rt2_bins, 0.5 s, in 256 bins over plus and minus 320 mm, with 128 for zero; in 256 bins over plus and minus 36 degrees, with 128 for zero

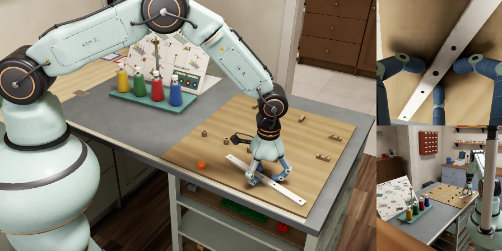R 328 -500 12, 0 0 -100, 96 -26 0, 43, tips 0 -30 133, 25 15 132, -25 14 132. Base. Camera -465 -798 707, 69 49 -53, 57 -82 -2

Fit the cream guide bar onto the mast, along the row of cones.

0 128 128 127 128 128 128 189 128 132 129 128 128 128 128 128 128 128 128 128
